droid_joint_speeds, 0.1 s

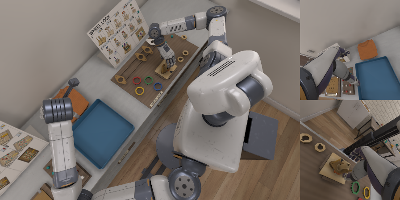R joints 20 77 -37 106 100 -103 -140, 313 -409 954, 4 8 -100, -95 30 -1, 60, tips 15 10 125, 21 85 126, 4 84 126, -13 84 122, -28 87 109. L joints 87 37 -62 104 60 -98 57, 587 145 1242, 0 0 -100, -100 0 0, 96, tips 15 12 123, 21 -106 124, 4 -106 125, -13 -107 122, -28 -104 102. Torso joints 801. Base. Camera 176 182 1880, 15 -30 -94, -94 -35 -3

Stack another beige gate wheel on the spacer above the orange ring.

[-0.09, 0.14, 0.04, -0.01, 0.17, 0.15, 0.17, 0.39, 0.000, 0.014, 0.000, 0.000, -0.025, 0.000, 0.004, -0.025, 0.000, 0.000, -0.016, 0.000, 0.005, -0.016, 0.000, 0.00, 0.00, 0.00, -0.01, 0.00, 0.00, 0.00, 0.00, 0.000, 0.000, 0.000, 0.000, 0.000, 0.000, 0.000, 0.000, 0.000, 0.000, 0.000, 0.000, 0.000, 0.000, 0.000, 0.001, 0.000, 0.000, 0.00]
